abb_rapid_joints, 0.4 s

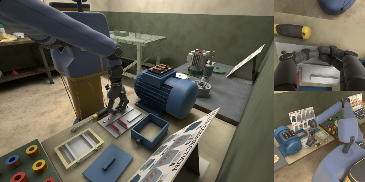R joints 116 25 -124 125 -59 7 84, 600 -83 12, 0 -1 -100, -18 98 -1, 1, tips 0 -13 158, 15 9 159, -15 12 160. Torso joints 505. Camera 1155 -418 534, -65 57 -51, 65 76 2
MoveAbsJ [115.5,25.3,-124.2,124.7,-59.4,6.8,83.6], vmax, fine, tool0;
g_MoveTo 1.0;
Set_thumb [0.0,-13.1,158.3];
Set_index [15.2,8.5,158.9];
Set_middle [-15.2,12.2,159.7];
Set_torso [505.3];

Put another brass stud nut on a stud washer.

MoveAbsJ [115.7,25.4,-124.1,124.7,-59.6,7.1,83.7], vmax, fine, tool0;
g_MoveTo 0.0;
Set_thumb [0.0,-11.2,156.9];
Set_index [15.2,8.9,158.9];
Set_middle [-15.2,8.2,158.7];
